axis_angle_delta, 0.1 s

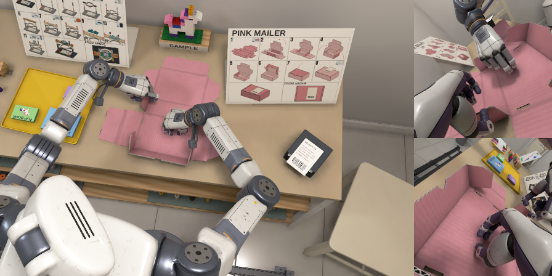R 527 -28 15, 1 2 -100, 0 100 2, 13, tips 15 36 121, 23 63 123, 6 66 124, -10 41 64, -21 39 58. L 605 99 63, 4 -22 -97, -11 97 -22, 19, tips 16 -25 103, 16 -74 107, 6 -44 74, -10 -41 66, -22 -40 59. Base. Camera 48 -254 1330, 34 8 -94, 23 -97 0

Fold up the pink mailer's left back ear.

right position: -0.1 -0.7 -2.3; rotation: -0.92 0.39 0.01 1.4; gripper: 2.8; thumb: 0.0 -1.0 0.3; index: 0.0 0.6 0.2; middle: 0.0 0.3 0.2; ring: 0.0 0.0 0.0; little: 0.1 0.0 -0.1
left position: 0.2 -2.8 -1.1; rotation: 0.65 0.76 -0.07 1.4; gripper: 2.3; thumb: 0.2 0.5 0.3; index: 0.0 0.0 0.0; middle: 0.0 0.0 0.0; ring: 0.0 0.0 0.0; little: 0.0 0.0 0.0
base: 0.0 0.0 0.0
